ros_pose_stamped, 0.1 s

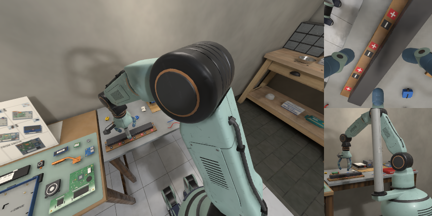R 418 227 93, 0 -1 -100, 100 6 0, 72, tips 0 -44 147, 38 22 147, -38 22 147. Camera 49 178 625, 62 -27 -73, -40 -92 0
pose: {position: {x: 0.4179, y: 0.2271, z: 0.0926}, orientation: {x: 0.686, y: 0.727, z: -0.004, w: 0.003}}
gripper: {position: 0.0722}
thumb: {thumb_x: 0.0000, thumb_y: -0.0436, thumb_z: 0.1469}
index: {index_x: 0.0384, index_y: 0.0222, index_z: 0.1470}
middle: {middle_x: -0.0384, middle_y: 0.0222, middle_z: 0.1470}

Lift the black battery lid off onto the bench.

pose: {position: {x: 0.4344, y: 0.2223, z: 0.0736}, orientation: {x: 0.686, y: 0.727, z: 0.000, w: 0.002}}
gripper: {position: 0.0630}
thumb: {thumb_x: 0.0000, thumb_y: -0.0386, thumb_z: 0.1469}
index: {index_x: 0.0334, index_y: 0.0192, index_z: 0.1470}
middle: {middle_x: -0.0334, middle_y: 0.0192, middle_z: 0.1470}
